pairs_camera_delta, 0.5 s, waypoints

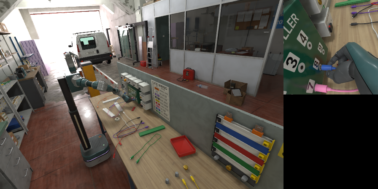R -114 68 1746, 74 32 59, 38 52 -76, 0, tips 11 37 124, 15 60 126, 6 45 63, -10 43 56, -22 42 51. Base. Camera 1763, -11 -89 -44

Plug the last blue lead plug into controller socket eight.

position x=+4 y=-6 z=+2 rotation rx=-3.3 ry=+0.0 rz=+7.0 grip=-1 thumb thumb_x=+7 thumb_y=+25 thumb_z=-10 index index_x=+5 index_y=-26 index_z=-11 middle middle_x=+0 middle_y=+0 middle_z=+0 ring ring_x=+0 ring_y=+0 ring_z=+0 little little_x=+0 little_y=+0 little_z=+0 | base forward=+0 left=+0 turn_left=+0.0
